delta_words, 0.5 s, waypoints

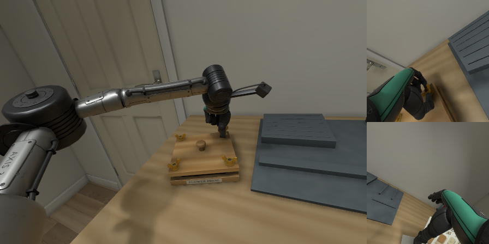R 459 -5 -59, 26 91 34, 55 -43 72, 96, tips 15 -12 123, 21 106 124, 4 106 125, -13 107 122, -28 104 102. L 72 285 471, -8 100 4, -17 3 -98, 4, tips 17 -33 107, 18 -59 107, 6 -45 64, -10 -42 58, -22 -41 53. Base. Head 39 11. Camera 333, -8 42 90, 98 20 0

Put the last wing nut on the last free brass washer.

R left 1 away 1t500500500 L right 1 away 1 cw 47 close 4t500497499i501504498m500500500r500500500l500500500 B500500500 E500500
